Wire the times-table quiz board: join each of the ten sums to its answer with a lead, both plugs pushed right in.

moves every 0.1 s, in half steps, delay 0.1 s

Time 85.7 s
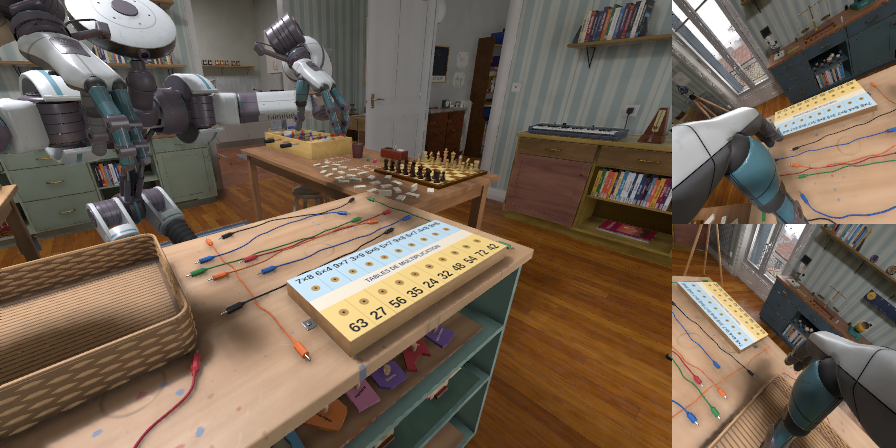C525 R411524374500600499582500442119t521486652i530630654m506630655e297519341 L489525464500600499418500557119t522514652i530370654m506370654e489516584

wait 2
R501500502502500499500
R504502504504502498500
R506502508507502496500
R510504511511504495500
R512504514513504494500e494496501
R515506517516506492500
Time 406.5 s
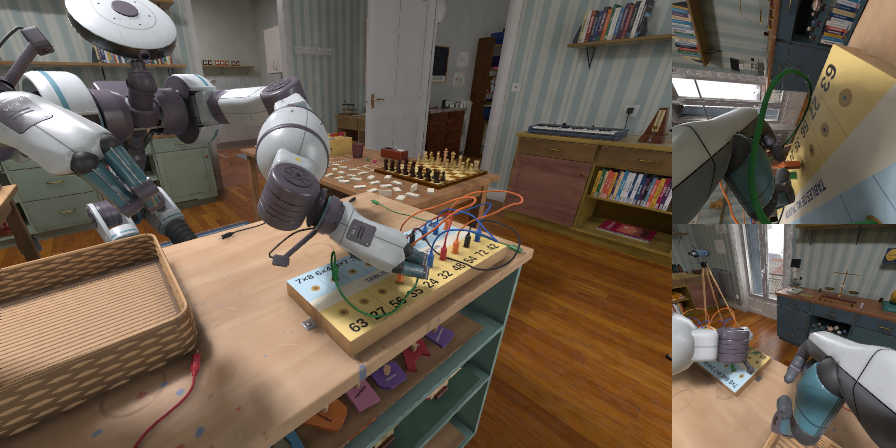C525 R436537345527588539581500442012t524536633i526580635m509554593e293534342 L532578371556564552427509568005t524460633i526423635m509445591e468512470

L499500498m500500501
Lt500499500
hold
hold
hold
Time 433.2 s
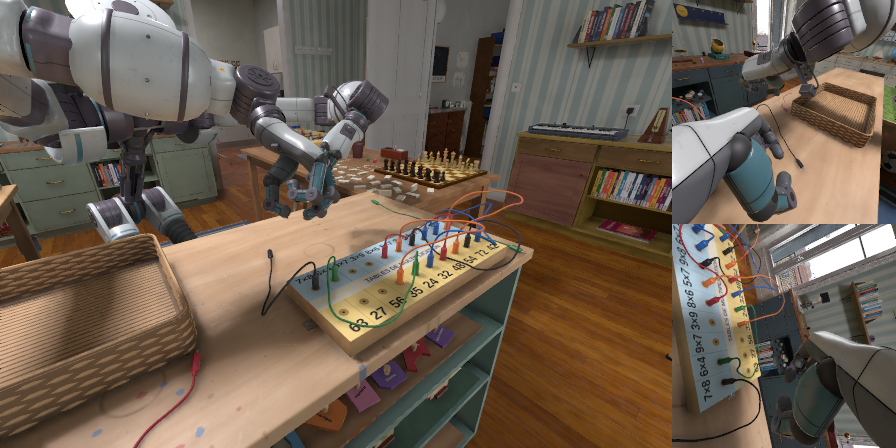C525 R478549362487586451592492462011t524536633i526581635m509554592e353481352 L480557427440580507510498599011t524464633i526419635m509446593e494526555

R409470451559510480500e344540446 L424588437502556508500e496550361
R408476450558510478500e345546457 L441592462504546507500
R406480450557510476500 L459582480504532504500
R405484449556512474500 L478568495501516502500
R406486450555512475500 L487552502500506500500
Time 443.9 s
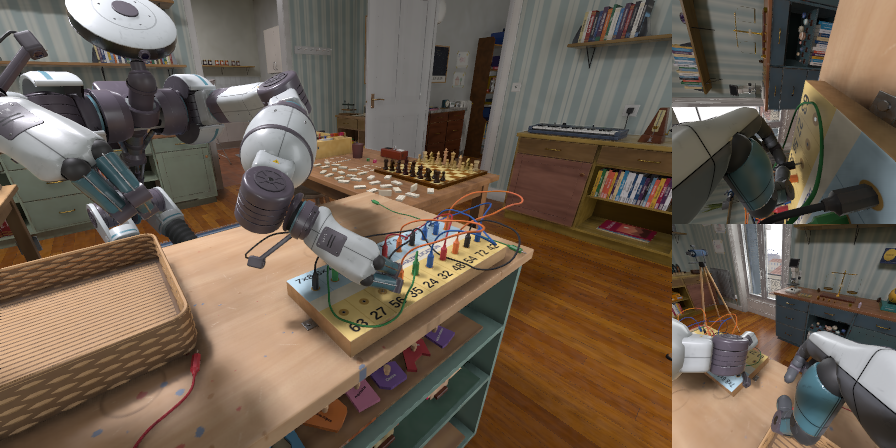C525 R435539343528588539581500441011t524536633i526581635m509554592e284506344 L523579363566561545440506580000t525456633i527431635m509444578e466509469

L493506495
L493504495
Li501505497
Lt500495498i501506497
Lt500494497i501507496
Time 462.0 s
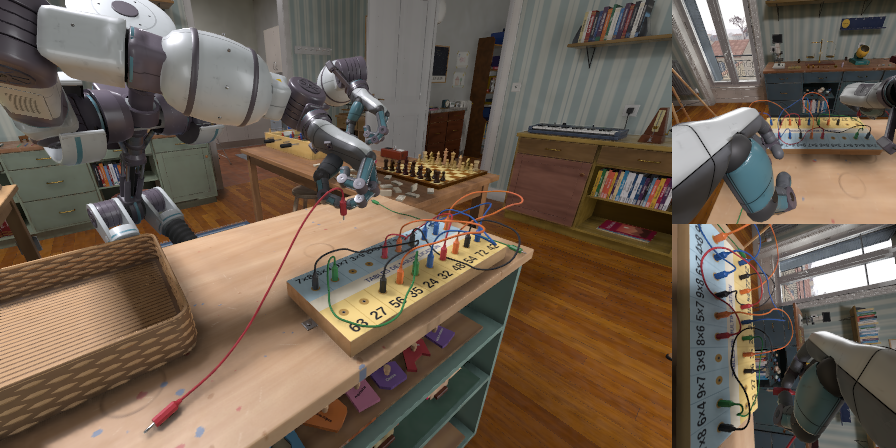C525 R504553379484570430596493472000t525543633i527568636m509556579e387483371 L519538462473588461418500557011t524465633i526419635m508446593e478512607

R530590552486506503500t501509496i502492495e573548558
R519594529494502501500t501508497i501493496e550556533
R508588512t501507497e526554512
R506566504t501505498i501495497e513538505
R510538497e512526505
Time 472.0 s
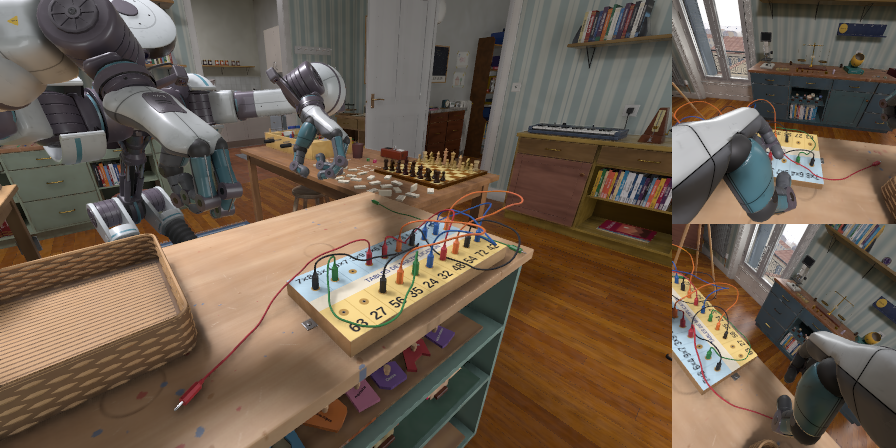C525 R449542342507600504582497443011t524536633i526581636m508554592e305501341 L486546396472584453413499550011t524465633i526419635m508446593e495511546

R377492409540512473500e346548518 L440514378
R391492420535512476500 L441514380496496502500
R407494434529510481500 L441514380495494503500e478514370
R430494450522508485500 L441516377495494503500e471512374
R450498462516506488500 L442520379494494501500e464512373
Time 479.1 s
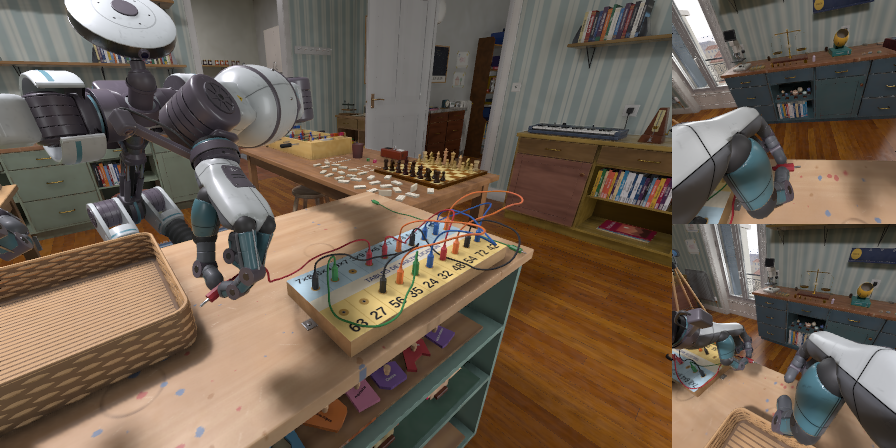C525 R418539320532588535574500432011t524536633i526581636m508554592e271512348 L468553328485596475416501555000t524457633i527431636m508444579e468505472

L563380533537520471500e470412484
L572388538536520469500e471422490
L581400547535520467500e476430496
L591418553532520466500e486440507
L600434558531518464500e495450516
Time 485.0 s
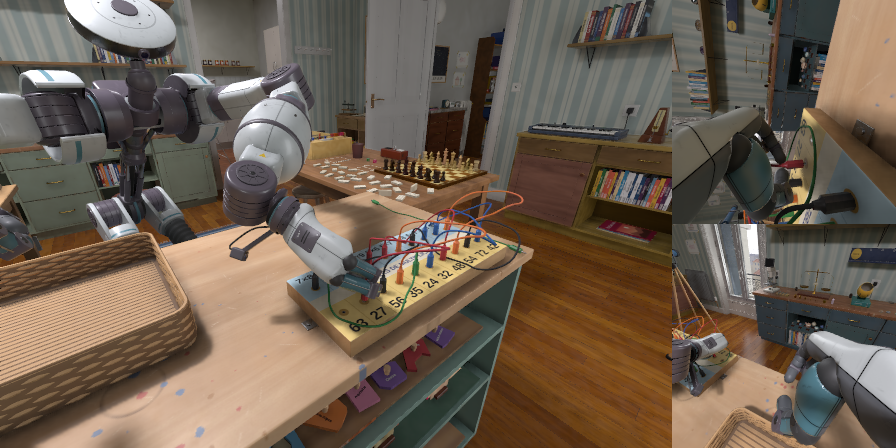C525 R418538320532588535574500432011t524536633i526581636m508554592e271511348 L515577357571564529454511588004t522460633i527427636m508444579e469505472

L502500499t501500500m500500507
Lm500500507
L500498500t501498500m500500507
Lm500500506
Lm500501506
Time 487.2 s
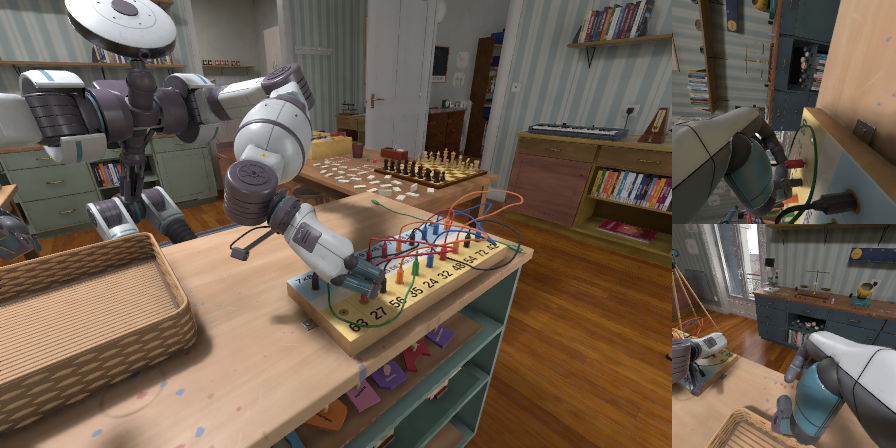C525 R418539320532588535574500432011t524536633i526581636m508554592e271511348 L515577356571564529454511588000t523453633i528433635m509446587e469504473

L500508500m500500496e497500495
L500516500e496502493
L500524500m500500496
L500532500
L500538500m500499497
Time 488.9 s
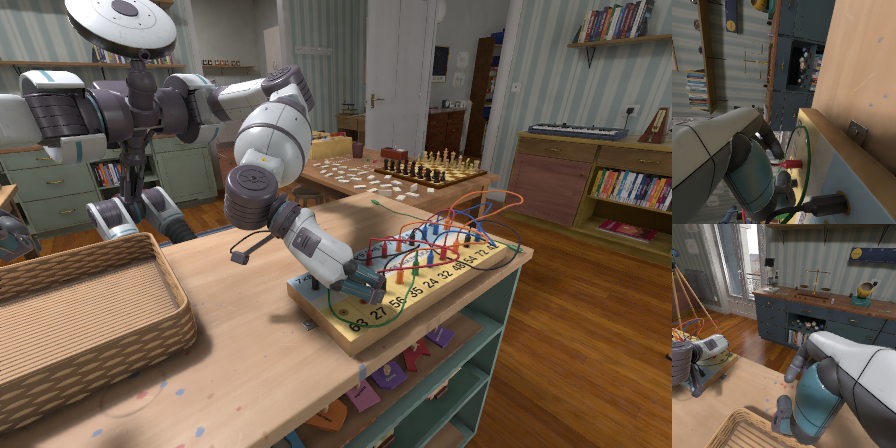C525 R418539320532588535574500432011t524536633i526581636m508554592e271512348 L515579356571564529454511588012t524465634i526418635m509446591e469505472

R524504530500492500500 L481466494t500499499i500501500e492476493
R538508550502488499500 L480442492e492462497
R547510564502486499500 L486420494m500500499e494450505
R561512583504482498500 L495400512498498505500m500500499e508440525
R576512599504480498500 L505388533496496511500e519432551
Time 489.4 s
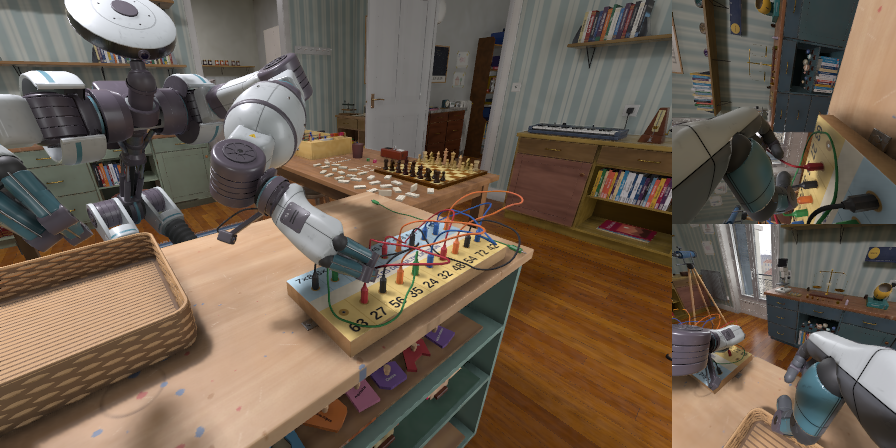C525 R428540333529587540580500440011t524536633i526581636m508554592e279511345 L511563356571565529454511588011t524464633i526419635m509446593e468496474

R583512609504478498500 L521400574490492521500e544436588
R585514612504476498500 L526428607486488529500e561454619
R584512610504476498500 L536450632483486533500e567464641
R585516612504476498500 L535468639484486535500e565484649
R584514610504476498500 L536476641482486536500e558494659
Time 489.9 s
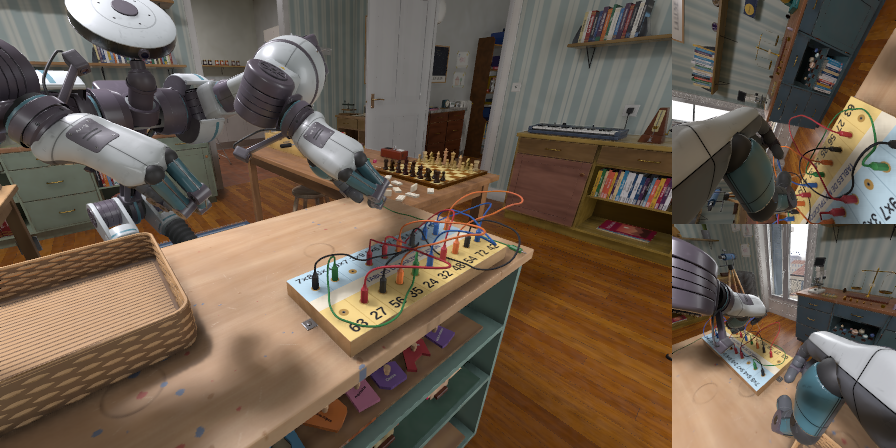C525 R448544361521586547591501458011t524536633i526581636m508554592e298509341 L517546381552581525445510583011t524464633i526419635m509446593e481484503

R584514610504476498500 L534482641479484535500e549502657
R584516610504476498500 L534488641479484535500e540514661
R584514610505478497500 L535492643478484533500e531524661
R584514610504478498500 L535492643478484533500e521530664
R584512610504476498500 L535492643478484531500e508528666
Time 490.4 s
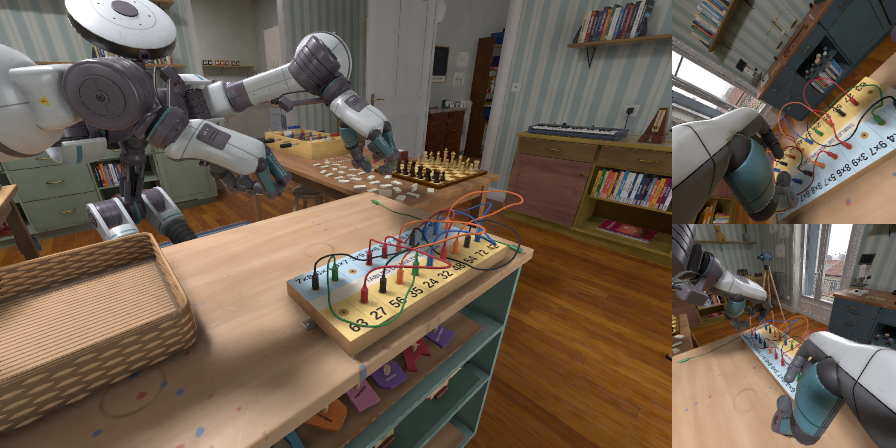C525 R469547389512584553597501477011t524536633i526581636m508554592e325509341 L524543415525596513432507573011t524464633i526419635m509446593e491487543

R583514613504476500500 L535492643476484532500e498536666
R584516610504476500500 L536496645475484530500e487540663
R584514610504478500500 L536496645475484530500e476542659
R584514610504478498500 L533494644474484529500e465542658
R582514611504476498500 L533492644471484528500e456544649
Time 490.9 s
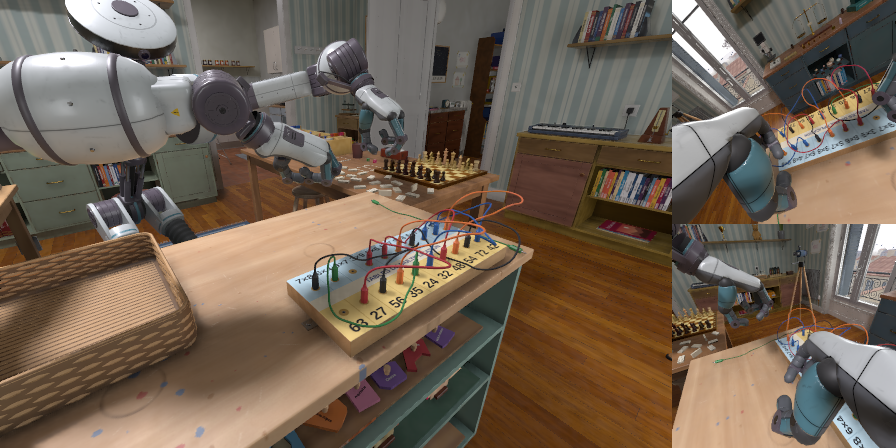C525 R489550417500582557600502498011t524536633i526581636m508554592e355511347 L532541450500600493422504562011t524464633i526419635m509446593e487497583

R583514613504476500500 L533492644471484528500e448546642
R585516612504478500500 L535492643470484526500e440544632
R585512612504478500500 L533494638470484526500
R582520611504476500500e615532579 L527494623473486522500
R580518612504476500500e613530589 L524494602478488518500
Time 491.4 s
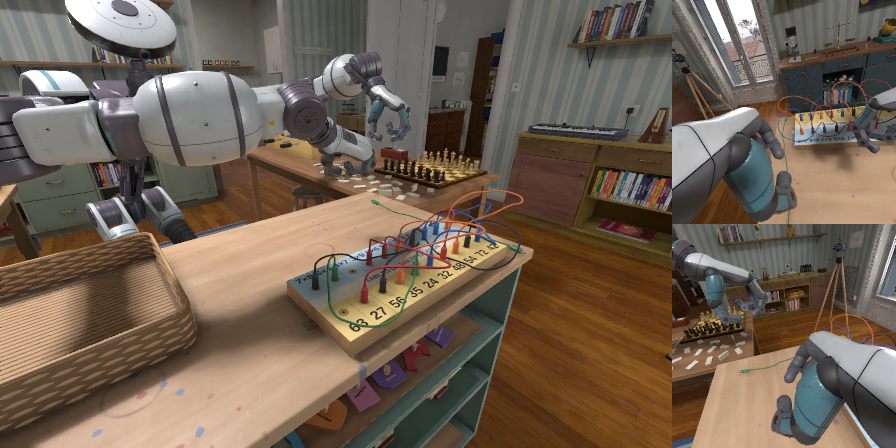C525 R510554445487580559598502519011t524536633i526581636m508554592e386518364 L539539483482593467414501551011t524464633i526419635m509446593e473508615

R580526612504478500500e609528598 L519496578484490512500
R579530610504478500500 L514498556487492509500
R575542610503478501500 L506500530
R571554608503478501500e593542628
R561570601503478501500e583542631 L500500500
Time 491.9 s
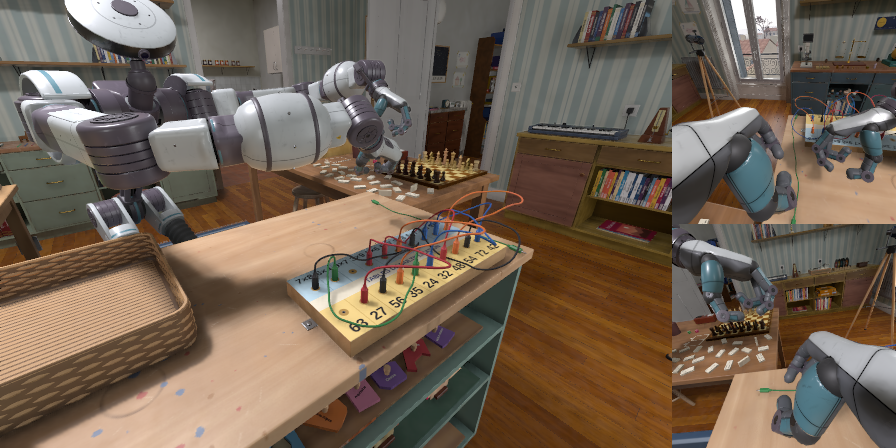C525 R529562472474578557592502539011t524536633i526581636m508554592e413528392 L542538495479588458411500546011t524464633i526419635m509446593e466511624

R551582589503478501500e568544632
R531588567502482499500e546548607
R515580544502488499500e525542573
R504568521
R499554512
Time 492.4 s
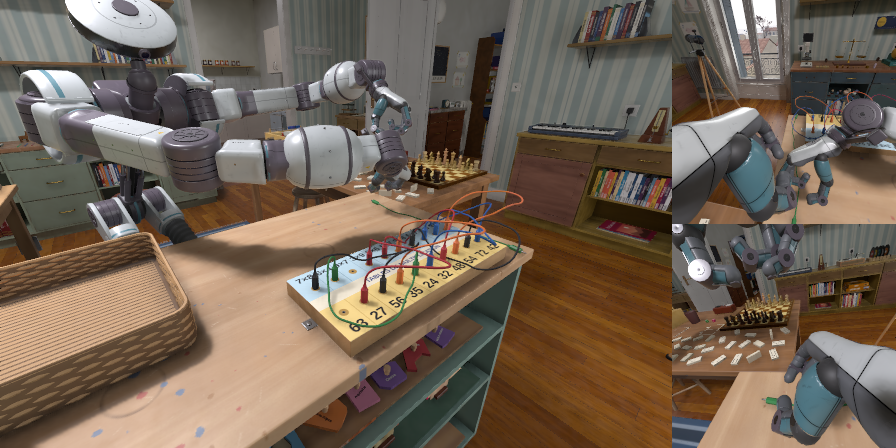C525 R536582488465576555586502551011t524536633i526581636m508554592e424538416 L542538495478588458411500546011t524464633i526419635m509446593e466511624

R499530507
hold
hold
hold
hold
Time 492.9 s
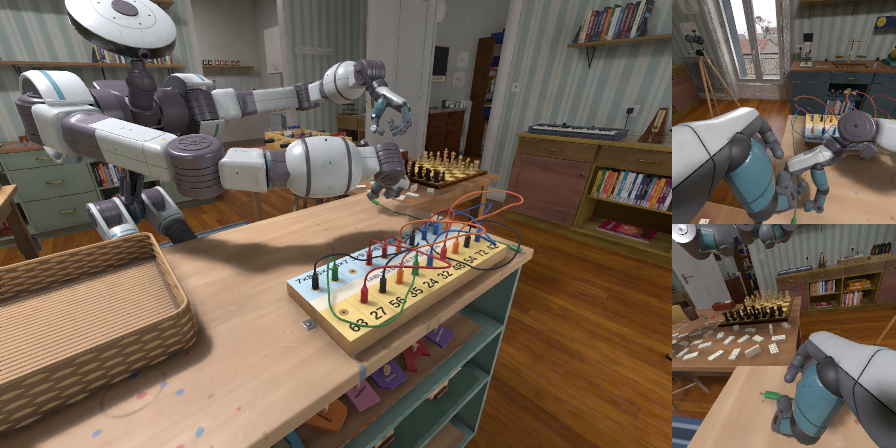C525 R536586488466576555586502551011t524536633i526581636m508554592e424541417 L542538495478588458411500546011t524464633i526419635m509446593e466511624

hold
hold
L500502500
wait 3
R497516517
R492530533
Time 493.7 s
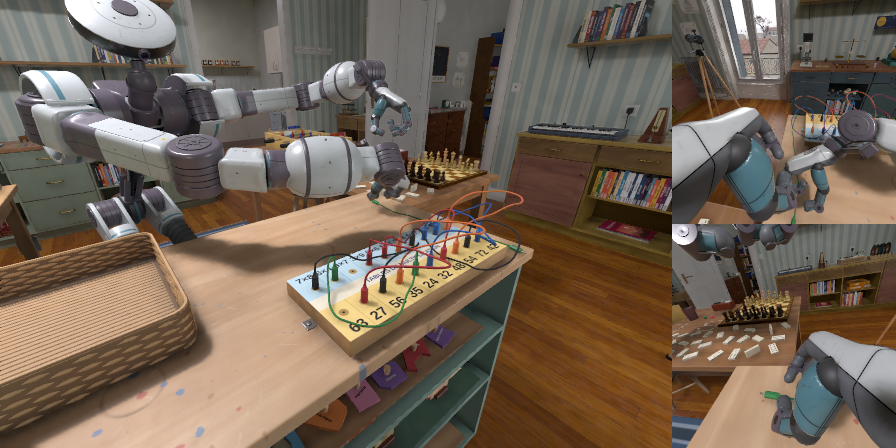C525 R535587489466577555586502551011t524536633i526581636m508554592e424541417 L542538495478588458411500546011t524464633i526419635m509446593e466511624

R488540539
R492534529
R493528517
R495520512
R496514504
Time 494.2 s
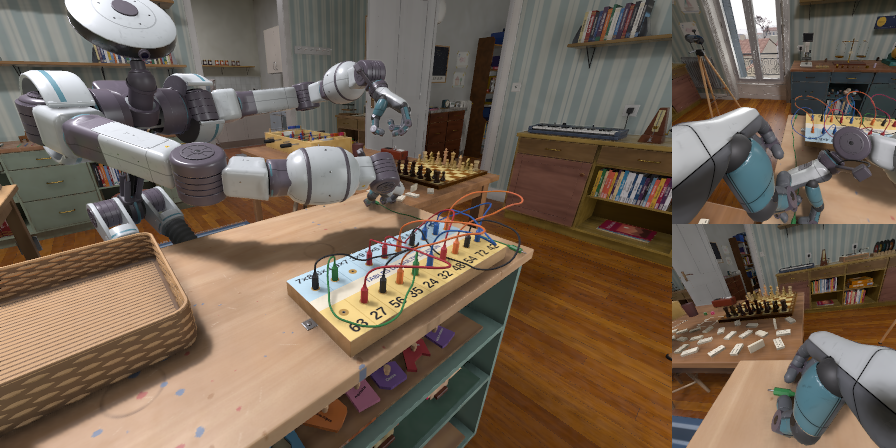C525 R533594496466576555586502551011t524536633i526581636m508554592e423546418 L542538495478588458411500546011t524464633i526419635m509446593e466511624

hold
hold
R500502500498498501500t500499500
Rt499500500i500498500
Rt500503500i501495500
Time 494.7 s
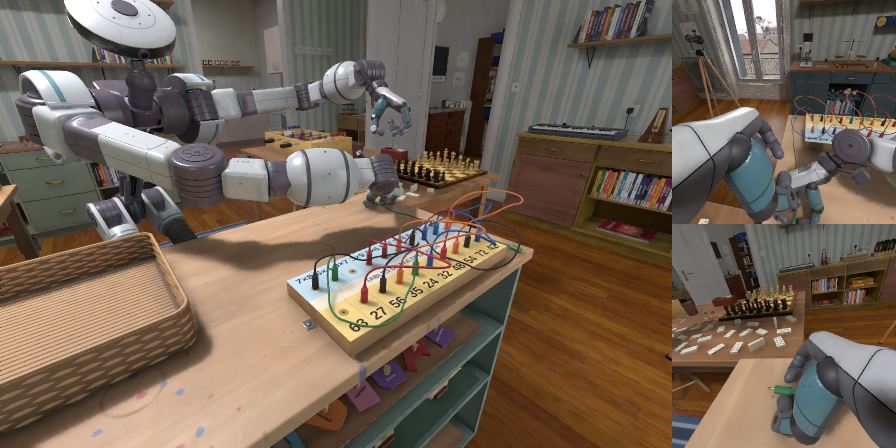C525 R533595496465577554586502552011t524536633i526581635m508554592e423546419 L542538495478588458411500546011t524464633i526419635m509446593e466511624

Rt500504500
Ri501495500
R500500500i500495500
Rt499502500i500495500
Rt499503500i500495500
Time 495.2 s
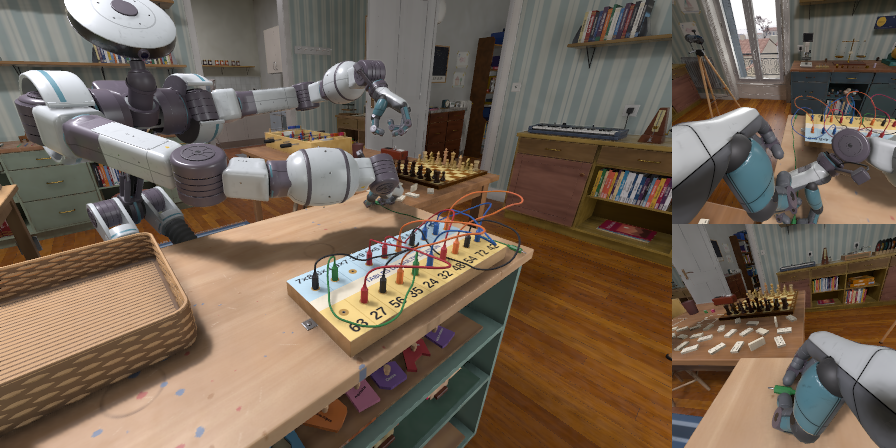C525 R533595496465577554586502552003t524540633i527573636m508554592e423546419 L542538495478588458411500546011t524464633i526419635m509446593e466511624

Rt500504500i501495500
Rt500504500i501495500
Rt500500499i500499500
Rt500504498i500495498m500500499
Rt500508496i501492495m501500496
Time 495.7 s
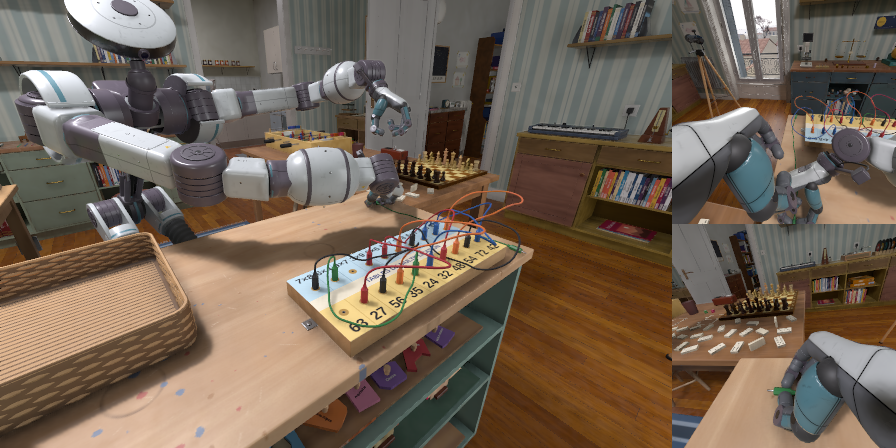C525 R533595496465577554586502552000t524542633i527570636m508554592e423546419 L542538495478588458411500546011t524464633i526419635m509446593e466511624

Rt501510496i502491495
Rt501506498i501495497m500500496
Rt501505499i501496498m500500496
Rm500500496
Rm500500496
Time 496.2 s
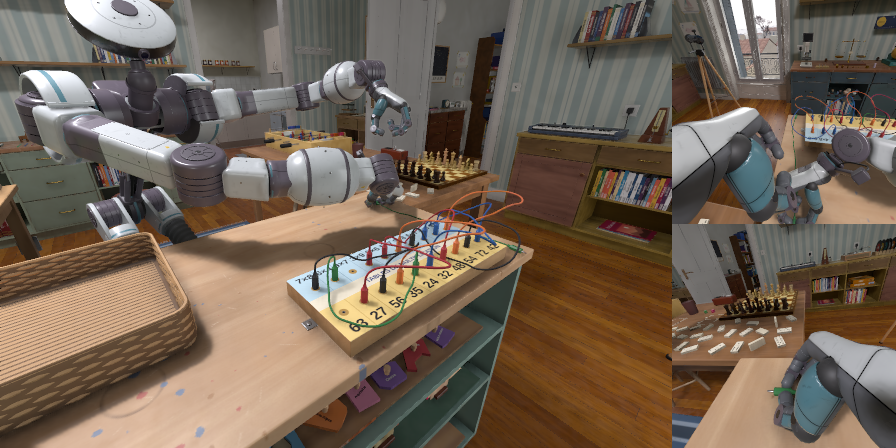C525 R533595496465577554586502552000t524543633i528569636m509554586e423546419 L542538495478588458411500546011t524464633i526419635m509446593e466511624

Rm500500496
hold
Rm500500496
hold
hold
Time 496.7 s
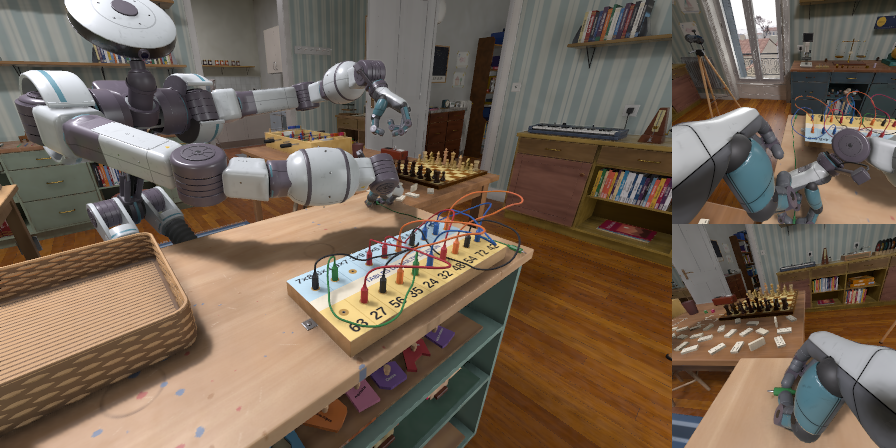C525 R533595496465577554586502552000t524543633i528569636m509554580e423546419 L542538495478588458411500546011t524464633i526419635m509446593e466511624

Rm500502499
hold
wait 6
R496482506e496486488 L506500517500498500500
R490462512e496474478 L511500535500496500500
R478436522498502496500e495462458 L516500559498494501500
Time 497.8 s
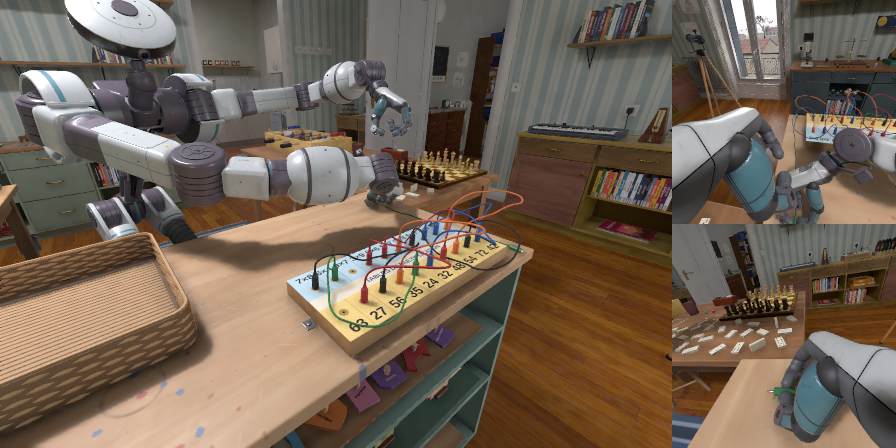C525 R532592497465577554586502552000t524543634i528569636m509556579e423544417 L543538498479588458411500545011t524464633i526419635m509446593e465511625

R468422534496504496500e488452448 L519500573500492500500
R457410544490506494500e487430442 L524500593500490500500
R451404549485508492500t501505497i501494497 L526498603500488500500
R445400552484510490500t501507497 L526500601500488500500
R443400555484510490500t501508496i501492496e485380465 L522498585500490500500
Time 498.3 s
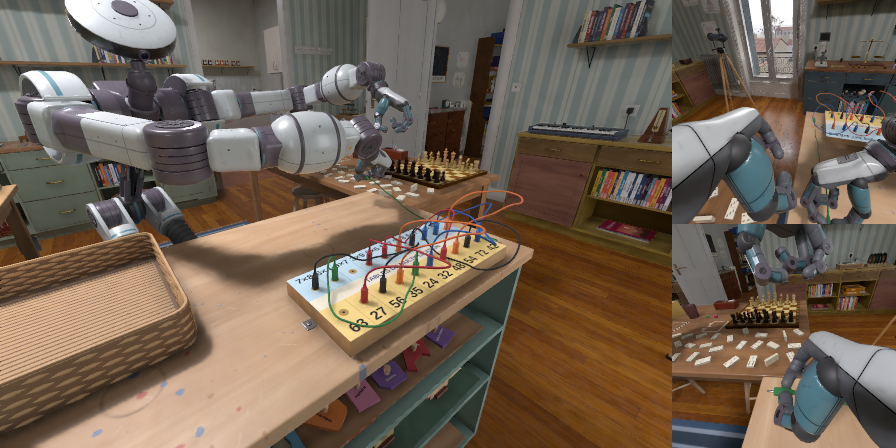C525 R522570507473584548589502546000t524543633i528569636m509556579e420525404 L549538520483588455407500537011t524464633i526419635m509446593e455515635

R441400552484510490500 L517500565500492500500
R442400545482510491500t501509496i502491495 L515500548
R438400533482510491500t501510495i502490494e477362494 L507502528
R434398519483510493500e469362495
R432398498483510493500e456368488 L500498500
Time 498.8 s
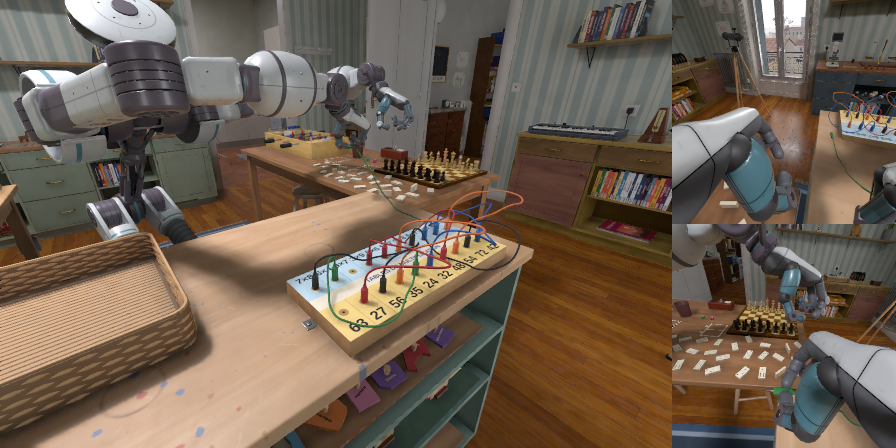C525 R507546517485592537593500538000t524543633i527569636m509556579e415491400 L552538531484588454406500533011t524464633i526419635m509446593e451516639

R431404478483510493500e446382480 L499500498502498499500
R435406459483510493500e436388474
R436416443481510494500e431410465 L499500498
R439424427481510494500e436448451
R442432419482510495500e444484441
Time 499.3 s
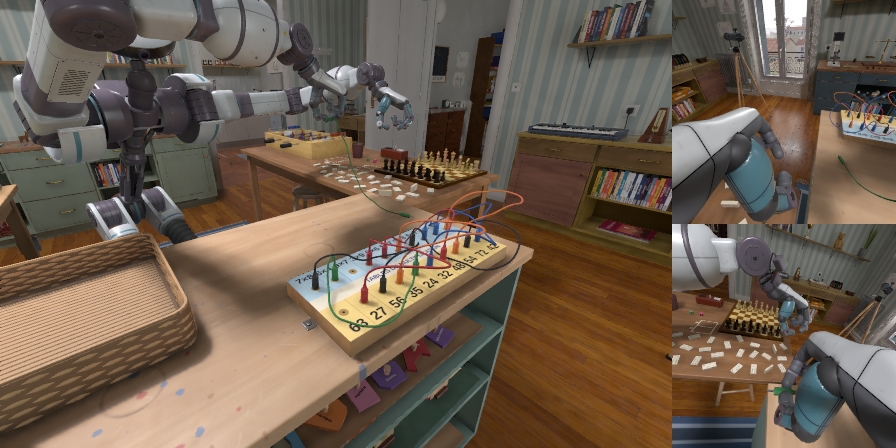C525 R491524506495597523596498529000t524543633i527569636m509556579e399466393 L551538531485588455405501533011t524464633i526419635m509446593e451516639

R447438410482510495500e446496440
R448442408480510496500e447500442
R448444408480510496500e447500446
R446446409480510496500e449508447
R445448407481510498500e447506451
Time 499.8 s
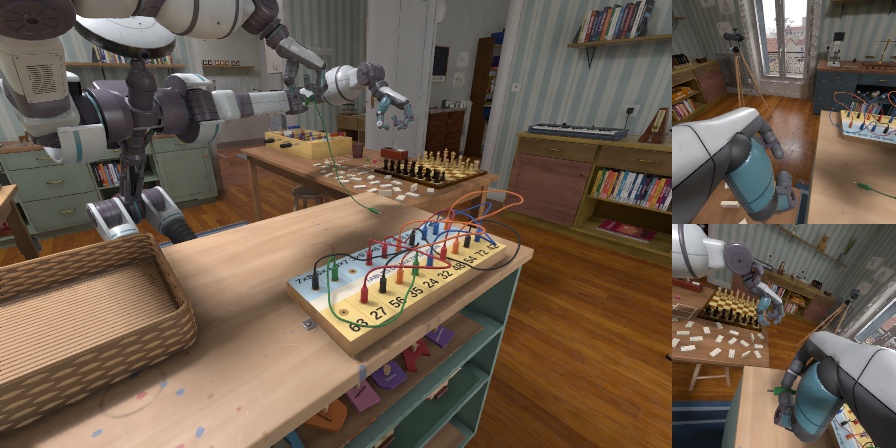C525 R477509483502600509598497520000t524543633i527569636m509556579e385466378 L552538531485588455405500533011t524464633i526419635m509446593e451516639

R442450406479510499500e443496457
R440450407479510499500e446502458
R438452410479510499500e442498460
R437456409479512499500e447508461
R437458409479512499500e446508462
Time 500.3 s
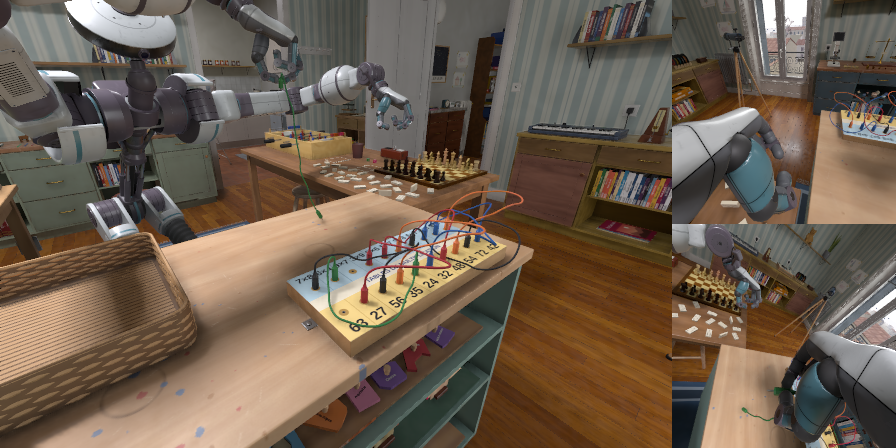C525 R462497460505600492599496511000t524543633i527569636m509556579e370466367 L552538531485588455405501533011t524464633i526419635m509446593e451516639

R433462410479510499500e442508464
R432462409479510499500e446516464
R435468405479512502500e445516465
R445480398479512502500e438510468
R467502393479512502500e436510469
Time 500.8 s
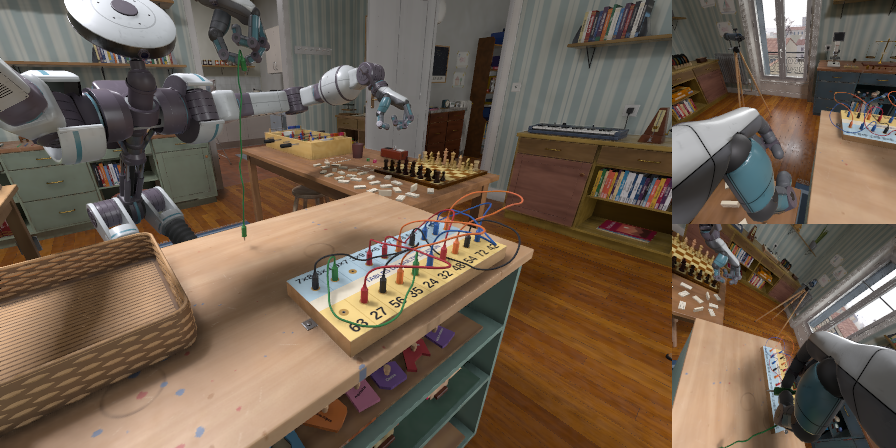C525 R446489436506597475600495502000t524543633i527569636m509556579e354469358 L551538531485588455405500533011t524464633i526419635m509446593e451516639

R489524392480512501500e446520471
R519550399481512503500
R543566412479512502500
R560578428479512502500
R569582441479512502500e534526501
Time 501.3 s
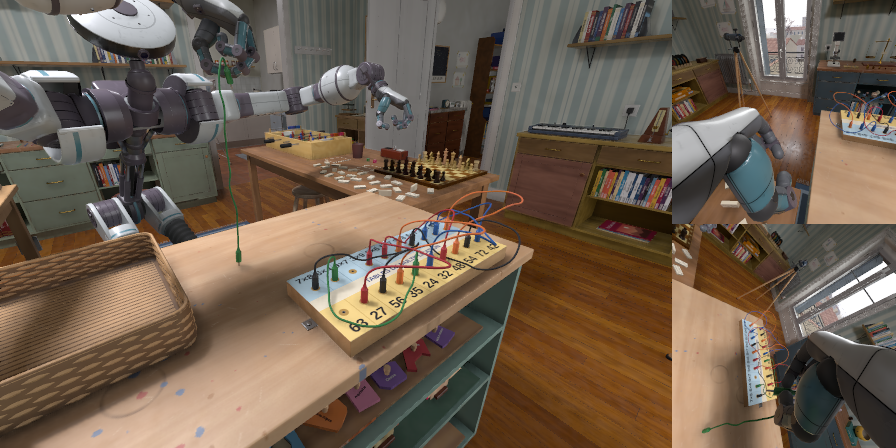C525 R451500412502591459600495493000t524543633i527569636m509556579e349476353 L552538531485588455405500533011t524464633i526419635m509446593e451516639

R575584449479512502500e546522508
R579586456478510500500e555526511
R581586460479510499500e563524518
R582588464480510501500
R584588463479512502500
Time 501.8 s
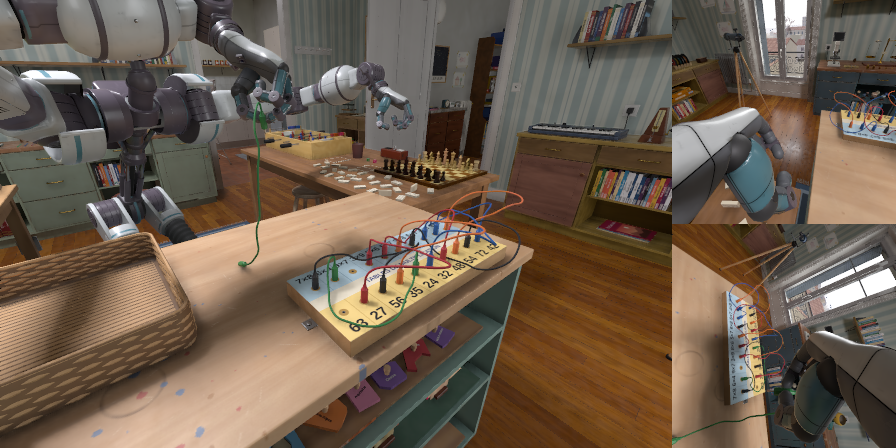C525 R469520400496583445598494484000t524543633i527569636m509556579e362482356 L552538531485588455405501533011t524464633i526419635m509446593e451516639

R582592464479512502500
R581592465479512502500e573534531
R578592464479510502500e571530534
R578594464479510504500e571538536
R575596467481510503500e572546538
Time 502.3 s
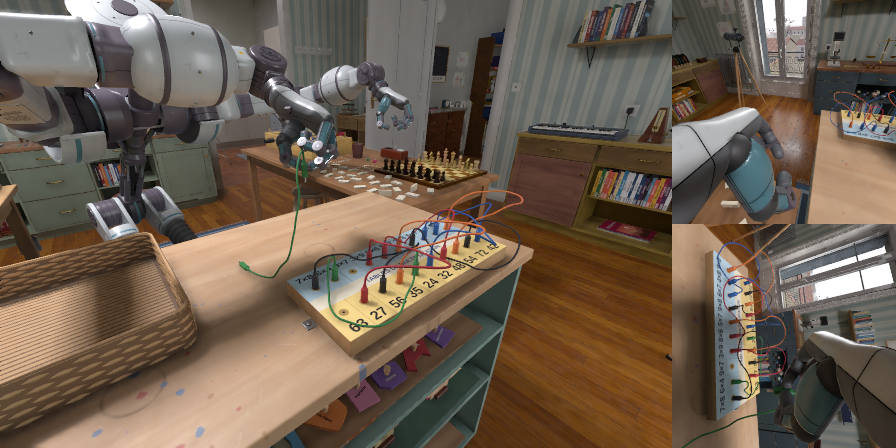C525 R488542390487572432596493474000t524543633i527569636m509556579e380490363 L552538531485588455405500533011t524464633i526419635m509446593e451516639

R572602469481510503500e569550540
R562606472483508502500e564552540
R540610478489504501500e543560523
R521610488e525562510
R508594494e513552503
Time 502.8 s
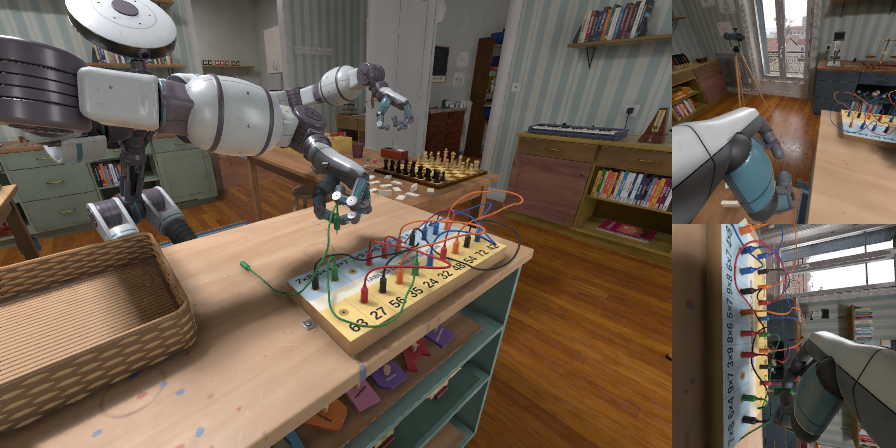C525 R501567383481564426595492469000t524543633i527569636m509556579e393504371 L552538531485588455405500533011t524464633i526419635m509446593e451516639

R504574496e511542504
R510542493t501509496m500500499e506520504
R516518488500500500500t501506498i501493496e507510505
R521500483t501505498i501494497
R521500483
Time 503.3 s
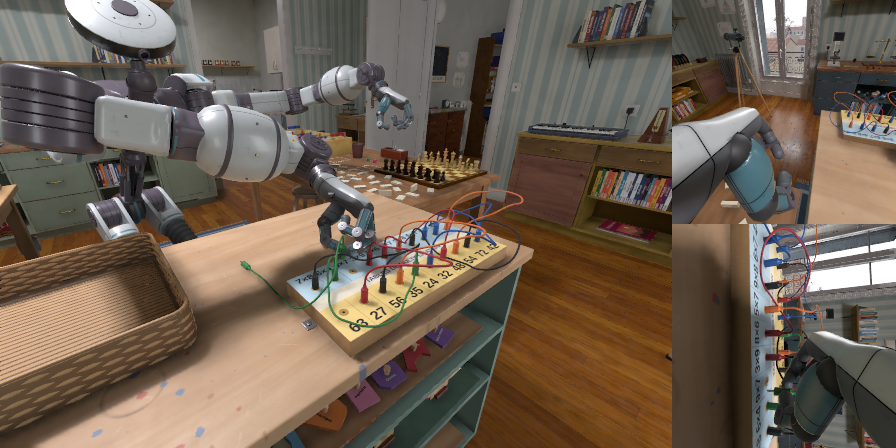C525 R504577381481564426595492469000t524543633i527569636m509556578e395509372 L552538531485588455405500533011t524464633i526419635m509446593e451516639

R521500483
R519500484
R513500489
R507500496
hold
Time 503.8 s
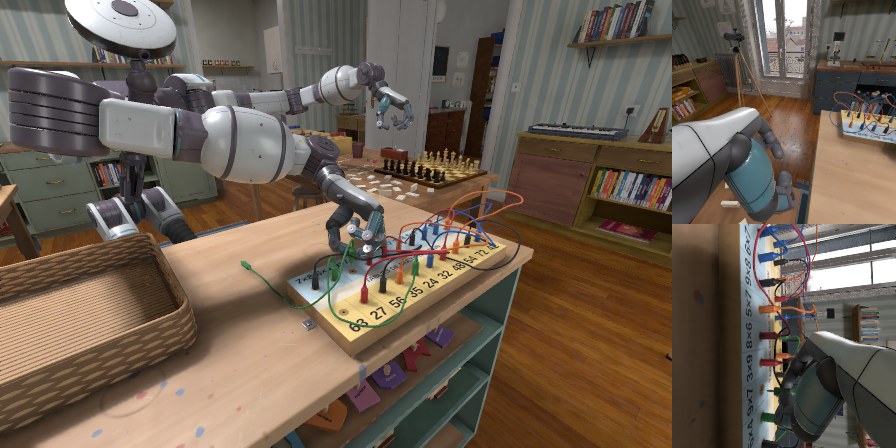C525 R507577378481564426595492469000t524543633i527569636m509556578e396510373 L552538531485588455405500533011t524464633i526419635m509446593e451516639

hold
hold
hold
hold
R499502498
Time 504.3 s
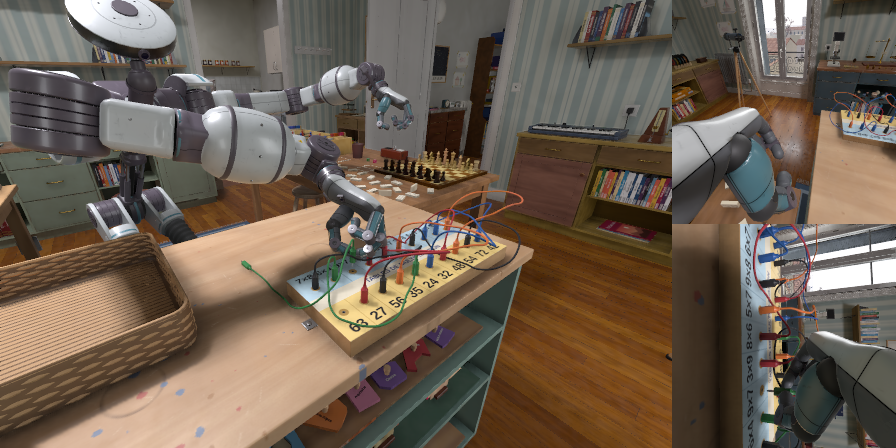C525 R507577378481564426595492469000t524543633i527569636m509556578e396510373 L552538531485588455405500533011t524464633i526419635m509446593e451516639

R499506498499500498500
R499510498
R500512500499500498500
R500510500499500498500
R500510500
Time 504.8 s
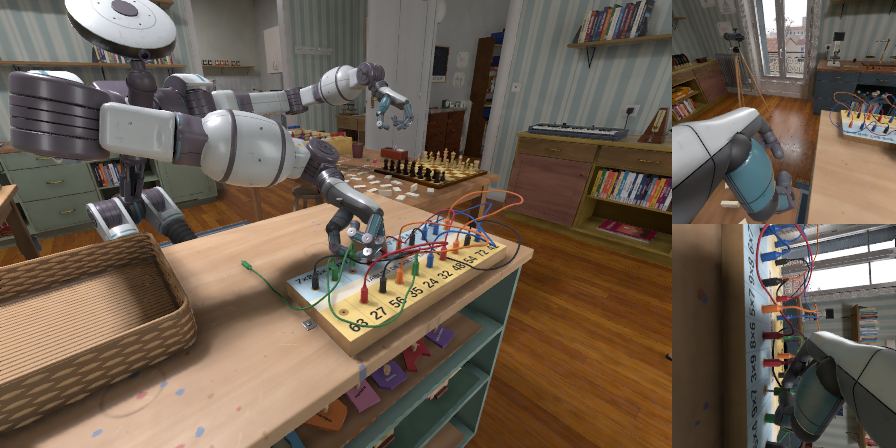C525 R507579377482564425595490469000t524543633i527569636m509556578e396512372 L552538531485588455405500533011t524464633i526419635m509446593e451516639

R500508500
R500508504t501507497i501493496
R500506504i502492496
R500506504t501508496i502491495
Rt501509496i502490495
